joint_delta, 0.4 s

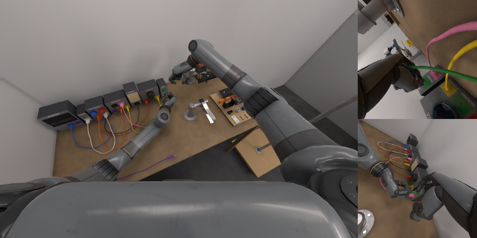R joints 62 24 -44 61 87 -70 -48, 667 -2 1000, -2 5 -100, 12 99 5, 18, tips 17 22 108, 26 70 109, 6 43 75, -13 40 66. L joints 15 15 -36 69 -91 -23 24, 666 85 902, 89 45 -7, -44 89 12, 0, tips 20 -37 124, 24 -48 118, 6 -45 115, -12 -33 68. Torso joints 745. Base. Head 0 58. Camera 119 0 1485, 53 0 -85, 0 -100 0

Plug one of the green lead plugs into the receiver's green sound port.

Rt500500500i500501500m500500500r500500500 L502520489501490518437500t501496499i499505497m500500500r500500500 B500500500
